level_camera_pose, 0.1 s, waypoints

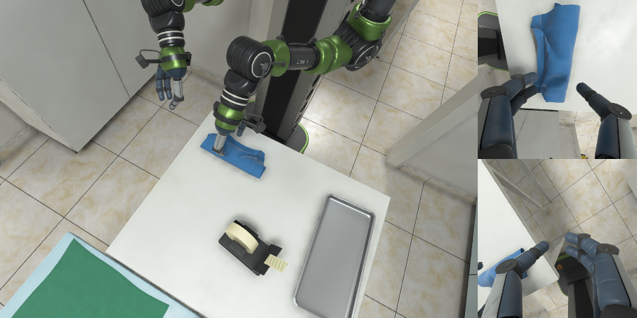R -154 567 460, -21 94 -27, -55 12 83, 24, tips 0 -21 146, 12 20 147, -12 20 146. L 13 595 352, 0 100 0, -49 0 -87, 60, tips 0 39 146, 12 -38 147, -12 -38 147. Base. Camera 669, 6 89 45, 100 -7 0
R462642365479594473445512583024t500500500i500500500m500500500 L503649338500600500451500413060t500500500i500500500m500500500 B500500500

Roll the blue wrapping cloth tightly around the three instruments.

L503654338500600501451500413060t500501500 B499500500
